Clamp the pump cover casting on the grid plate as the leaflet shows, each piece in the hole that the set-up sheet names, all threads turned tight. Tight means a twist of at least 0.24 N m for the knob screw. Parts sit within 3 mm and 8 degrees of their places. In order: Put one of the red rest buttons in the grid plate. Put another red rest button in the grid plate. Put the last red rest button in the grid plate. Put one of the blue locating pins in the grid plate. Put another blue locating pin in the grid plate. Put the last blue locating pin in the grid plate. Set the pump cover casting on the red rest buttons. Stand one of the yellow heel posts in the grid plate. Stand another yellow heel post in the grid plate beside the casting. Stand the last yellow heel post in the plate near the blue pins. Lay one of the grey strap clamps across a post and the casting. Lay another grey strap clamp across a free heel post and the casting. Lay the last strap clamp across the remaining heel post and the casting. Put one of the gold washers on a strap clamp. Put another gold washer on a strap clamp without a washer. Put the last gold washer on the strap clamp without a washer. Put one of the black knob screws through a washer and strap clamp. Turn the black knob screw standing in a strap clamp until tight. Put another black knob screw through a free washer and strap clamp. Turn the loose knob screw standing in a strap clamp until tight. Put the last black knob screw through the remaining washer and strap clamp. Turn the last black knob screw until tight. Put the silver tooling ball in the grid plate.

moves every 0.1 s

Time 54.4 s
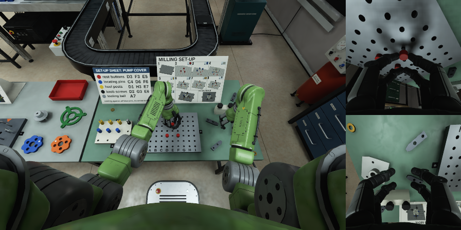C560 R574671335500600500400500501033t518475646i518525647m482525647r482475647e553624262 L502686342522594474576500564015t518516646i518485646m482495646r482507646e463621285 E500560

hold
L499499499
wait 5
L499501499
L499502500
L499502500
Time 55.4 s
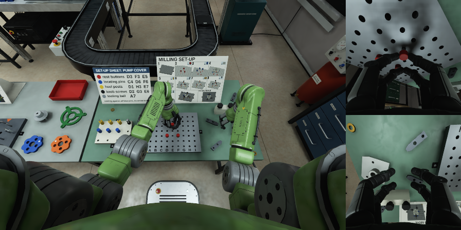C560 R574671335500600500400500501033t518475646i518525647m482525647r482475647e553624262 L502687342522594474576500564015t518516646i518485646m482495646r482507646e463621285 E500560

L500502499
L500503499
L499503499
L499502499
hold
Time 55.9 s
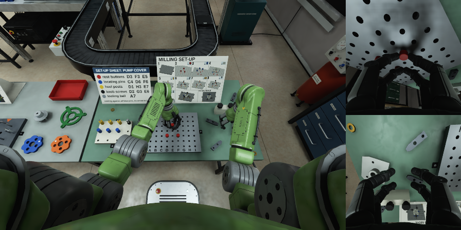C560 R574671335500600500400500501033t518475646i518525647m482525647r482475647e553624262 L502689342522594474576500564015t518516646i518485646m482495646r482507646e463622285 E500560

hold
hold
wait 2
L499502499
L499504499
L499505499
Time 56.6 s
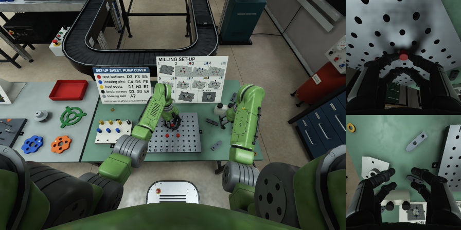C560 R574671335500600500400500501033t518475646i518525647m482525647r482475647e553624262 L502690342522594474576500564015t518516646i518485646m482495646r482507646e463622286 E500560

L500505499
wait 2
Lm500508497
hold
Lt500496499i500506498m500506498r500494498
Lt500499499i500502499m500502499r500498499
Lt500501500i500499500m500500499r500501500
Lt500502500i500499500m500499500r500501500
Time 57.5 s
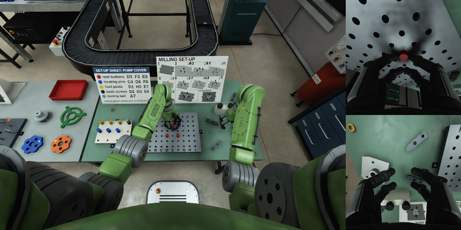C560 R574671335500600500400500501033t518475646i518525647m482525647r482475647e553624262 L502691342522594474576500564016t518516646i518484646m482494646r482508646e463623286 E500560

L499500499t500502500i500498500m500498500r500502500
Lt500503500i500497500m500497500r500502500
Lt500506500i500493500m500493500r500507500
Lt500510500i500489500m500484500r500513500
Lt500511501i500488501
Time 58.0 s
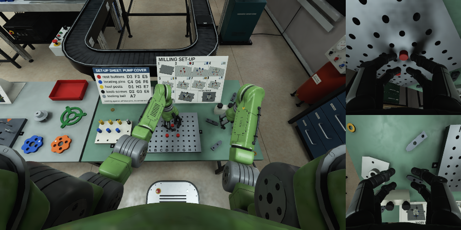C560 R574671335500600500400500501033t518475646i518525647m482525647r482475647e553624262 L502691342522594474576500564031t518524646i518477646m482484646r482517646e463623286 E500560

Lt500509501i500490501r500509500
L499496499t500506501i500492501
L498486499t500497501i500502501
L494475499t500495500i500504500
L477473497500499500500
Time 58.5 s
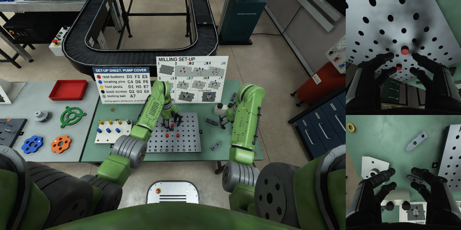C560 R574671335500600500400500501033t518475646i518525647m482525647r482475647e553624262 L500684342522594474576500565038t518526647i518473647m482477646r482523646e462621285 E500560

L457477494500498500500m500501500r500499500
L443485492499497500500t500494498i500508498m500508498r500492498
L438492492499496500500t500498500i500502500m500499500r500500501
L436496493499496500500t500497499i500504499m500503499r500497499
L436497493500497501500t500501501i500499501m500496501r500504501
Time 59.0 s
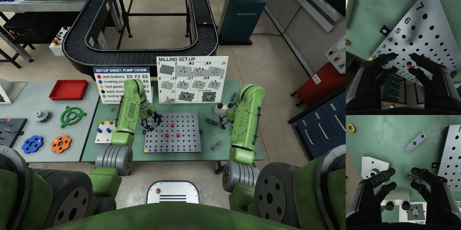C560 R575671335500600500400500501033t518475646i518525647m482525647r482475647e554624262 L469678339525594476572499570029t518522646i518477646m482480646r482520646e452620277 E500560

L436497493500497501500m500497501
L437497492499496501500
L437497493499496501500
L436498492499497501500
L436500493500497501500
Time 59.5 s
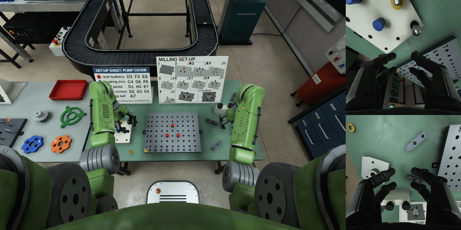C560 R574671335500600500400500501033t518475646i518525647m482525647r482475647e553624262 L436677336526594477567499575031t518523647i518477646m482477647r482523646e442616276 E500560

L441505493500497501500
L460516495500498501500e485498507
Re500498501 L480525497e492506505
L494524498
L499517499
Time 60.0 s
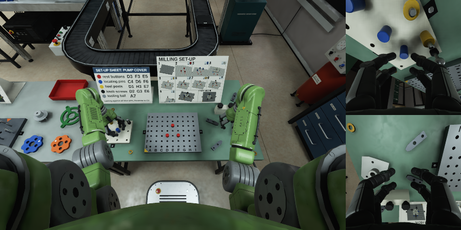C560 R575671335500600500400500501033t518475646i518525647m482525647r482475647e554623262 L422687334527594478565500576031t518523647i518476646m482477647r482523646e436617278 E500560

L500508499
hold
hold
hold
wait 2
L501500500
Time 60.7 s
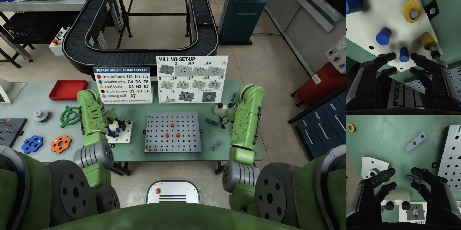C560 R575671335500600500400500501033t518475646i518525647m482525647r482475647e554623262 L422688334526594478565500576031t518523647i518476646m482477647r482523646e436618278 E500560

L502500500
hold
hold
hold
Lt500495500i500505500m500505500r500496500
hold
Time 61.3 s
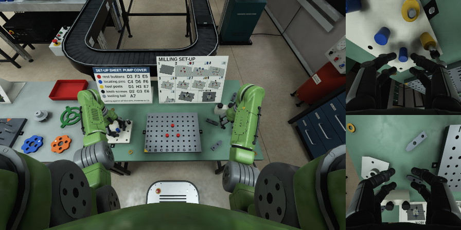C560 R575671335500600500400500501033t518475646i518525647m482525647r482475647e554623262 L422688334526594478565500576027t518521647i518478647m482478647r482521646e436618278 E500560

Lt500495500i500505500m500505500r500496500
Lt500495500i500505500m500505500r500496500
Lt500495500i500505500m500505500r500496500
Lt500495500i500505500m500505500r500496500
Lt500500499i500500499m500505500r500496500
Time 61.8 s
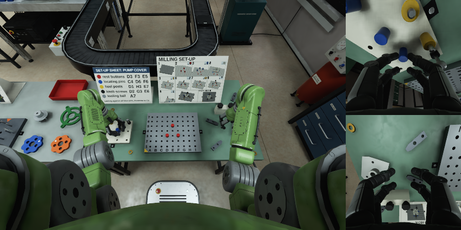C560 R575671335500600500400500501033t518475646i518525647m482525647r482475647e553623262 L422688335526594478565500576016t518515647i518483647m482486647r482516646e436618278 E500560

Lt500500499i500500499m500505500r500496500
Lm500505500r500496500
Lm500505500r500495500
Lm500505500r500495500
Lm500505500r500495500
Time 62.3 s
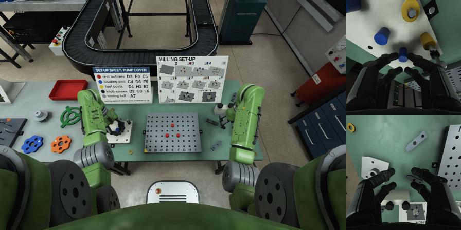C560 R575671335500600500400500501033t518475646i518525647m482525647r482475647e554623262 L422688334526594478565500576018t518516647i518482646m482493647r482509646e436618278 E500560

Lm500504500r500495500
Lr500495500
Lt500495498i500507498m500507496r500493497
Lt500490496i500515495m500515492r500487493
Lt500486494i500520491m500520488r500482489
Li500519492m500519490
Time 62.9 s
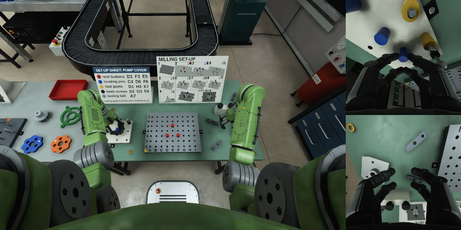C560 R575671335500600500400500501033t518475646i518525647m482525647r482475647e554623262 L422688334526594478565500576014t518515646i518484646m482495646r482506646e436618278 E500560

L500492499m500519490
L500479499
L509467499500499500500
L524459499500498500500
L540466499500497500500
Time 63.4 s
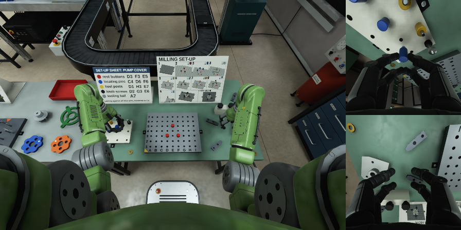C560 R575671335500600500400500501033t518475646i518525647m482525647r482475647e554623262 L427676334526594479564500577014t518515646i518485646m482496646r482506646e439613275 E500560

L555482500499496500500
L563496500499495499500
L566500501499495499500
L565501501500495499500
L564501500500495499500
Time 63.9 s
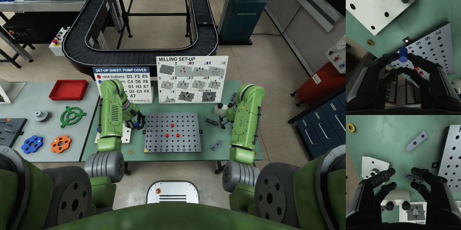C560 R574671335500600500400500501033t518475646i518525647m482525647r482475647e553623262 L454672335527594480558501582014t518515646i518485646m482496646r482506646e447617270 E500560

L564503499500494499500
L563505500500494499500
L551512499500496499500
L531521499501497499500
L513523500
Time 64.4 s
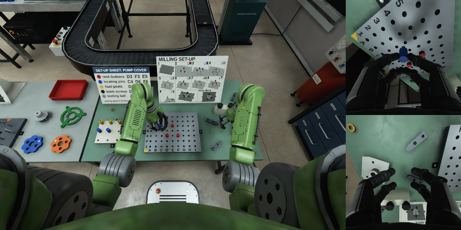C560 R574671335500600500400500501033t518475646i518525647m482525647r482475647e553623262 L485678335528594482551501586014t518515646i518485646m482496646r482506646e454625270 E500560

L503518500
L500511499
hold
hold
hold
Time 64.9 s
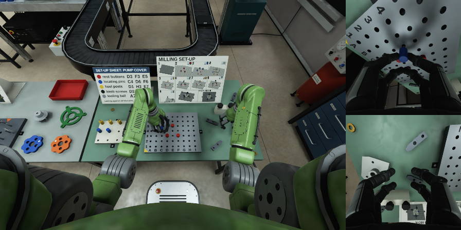C560 R575671335500600500400500501033t518475646i518525647m482525647r482475647e553623262 L487683335530594483550500587014t518515646i518485646m482496646r482506646e454627270 E500560

hold
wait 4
L499499499
hold
L499500499
L499500499
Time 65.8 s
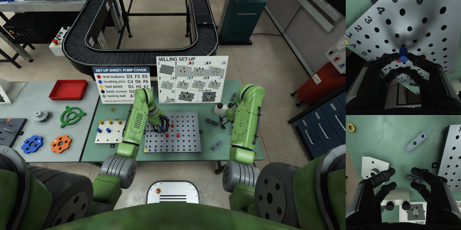C560 R574671335500600500400500501033t518475646i518525647m482525647r482475647e553623262 L487683335530594483550500587014t518515646i518485646m482496646r482506646e454627270 E500560

hold
hold
L500501499
L500502499
L500503499
L500503499
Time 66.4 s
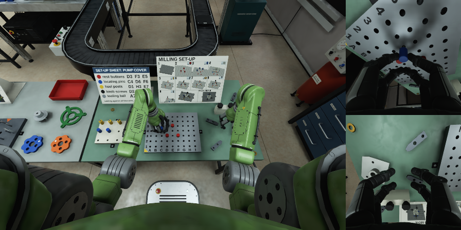C560 R574671335500600500400500501033t518475646i518525647m482525647r482475647e553623262 L486684335529594483550500587014t518515646i518485646m482496646r482506646e454627270 E500560

L500504499
L499503499
hold
hold
hold
hold
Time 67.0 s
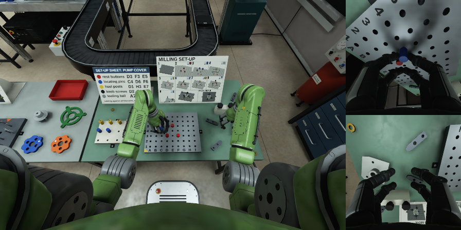C560 R574671335500600500400500501033t518475646i518525647m482525647r482475647e553623262 L486686335530594483550500587014t518515646i518485646m482496646r482506646e454628269 E500560

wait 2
L500502499
L500504499
L500505499
L500504499
L500502499
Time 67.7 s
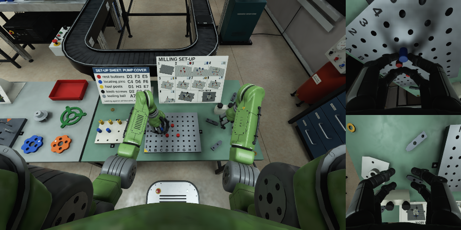C560 R574671335500600500400500501033t518475646i518525647m482525647r482475647e553623262 L487688335529594483550500587014t518515646i518485646m482496646r482506646e454628270 E500560

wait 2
L499500499t500490497i500514495m500514493r500487494
Lt500497499i500505499m500505498r500495498
L499499499500499500500t500501500i500499500m500499500r500501500
Lt500501500i500499500m500499500r500501500
L500500499t500502500i500498500m500498500r500502500
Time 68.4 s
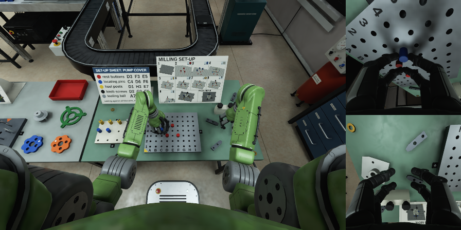C560 R574671335500600500400500501033t518475646i518525647m482525647r482475647e553623262 L486688335530594483549500587018t518517646i518483646m482494646r482508646e454628269 E500560

Lt500502500i500498500m500498500
Lt500506500i500494500m500493500r500507500
Lt500508500i500491500m500484500r500514500
L499498499500501500500t500505500i500494500
L499495499t500501500i500498500
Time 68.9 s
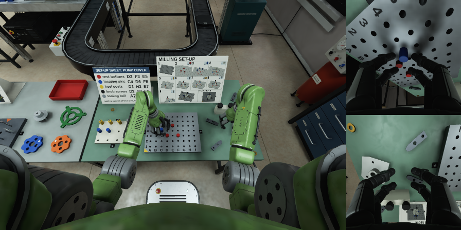C560 R574671335500600500400500501033t518475646i518525647m482525647r482475647e553623262 L486688335529594483550500587033t518524646i518475646m482480646r482520646e454628270 E500560

L499485500t500499500i500501500
L497474500r500502500
L482467499500501500500
L464466498500503500500
L449478498499504500500
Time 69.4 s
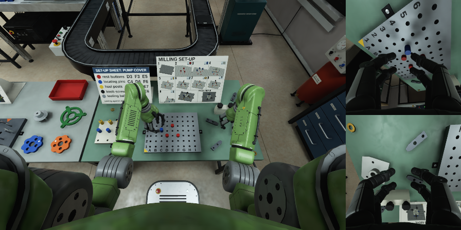C560 R574671335500600500400500501033t518475646i518525647m482525647r482475647e553623262 L476674335529594483552499586031t518523646i518476646m482477646r482523646e452624269 E500560

L440493498499504500500
L436502498499504500500
L434504498499505501500
L435503498500505501500
L435502498500504501500
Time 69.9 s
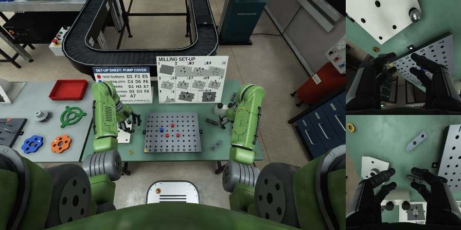C560 R575671335500600500400500501033t518475646i518525647m482525647r482475647e553623262 L443674335529594481558499581031t518523646i518476646m482477646r482523646e444618271 E500560

L435502498500504501500
L435503497500505501500
L437506497500505501500
L442511498500504501500
L459520498
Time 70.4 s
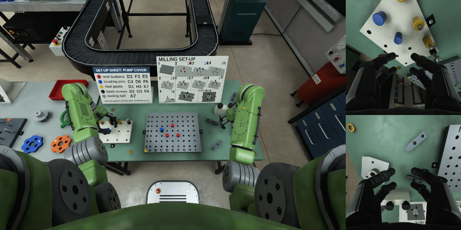C560 R575671335500600500400500501033t518475646i518525647m482525647r482475647e554623262 L411678334528594478563499577031t518523646i518476646m482477646r482523646e432613280 E500560

L480527498500502502500
L493525499
L499517499
L501509499
hold
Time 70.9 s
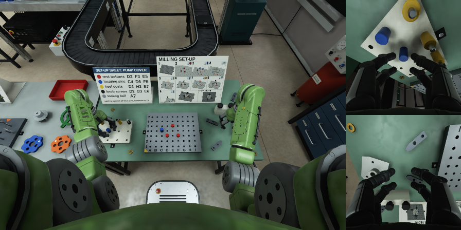C560 R575671335500600500400500501033t518475646i518525647m482525647r482475647e553623262 L408688334526594478565500576031t518523646i518476646m482477646r482523646e429617282 E500560

hold
hold
L499499499500499500500t500495500i500504500m500504500r500496500
L499499500
Lt500495500i500504500m500504500
Lt500495500i500504500m500504500r500496500
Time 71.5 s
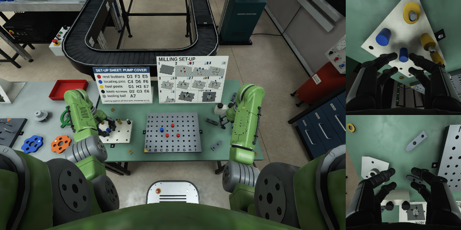C560 R575671335500600500400500501033t518475646i518525647m482525647r482475647e554623262 L408688335526594478564500577023t518518646i518480646m482480646r482520646e429617282 E500560

Lt500495500i500504500m500504500r500496500
Lt500495500i500504500m500504500r500496500
Lt500501500i500504500m500504500r500496500
Li500499500m500504500r500496500
Li500499500m500504500r500496500
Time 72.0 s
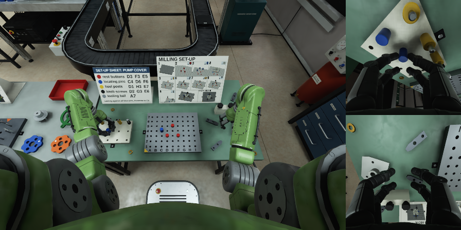C560 R575671335500600500400500501033t518475646i518525647m482525647r482475647e554623262 L408688335526594478564500577018t518517647i518483647m482486646r482515646e429617282 E500560

Lm500504500r500496500
Lm500504500r500496500
Lm500504500r500496500
Lm500504500r500496500
Lm500505500r500496500
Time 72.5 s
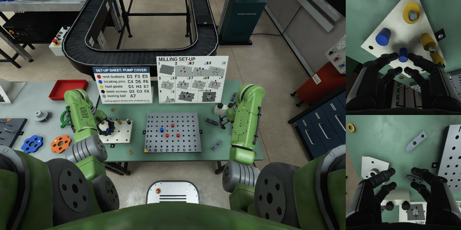C560 R575671335500600500400500501033t518475646i518525647m482525647r482475647e554623262 L408688335526594478564500577019t518517647i518482647m482491646r482509646e429617282 E500560

Lm500505500r500496500
Lt500497499i500504499m500502499r500498499
Lt500492497i500512496m500509495r500490495
Lt500487495i500519493m500516491r500483491
Lt500486494i500520492m500519490r500481490
Lm500518491r500482491
L501498499i500518492
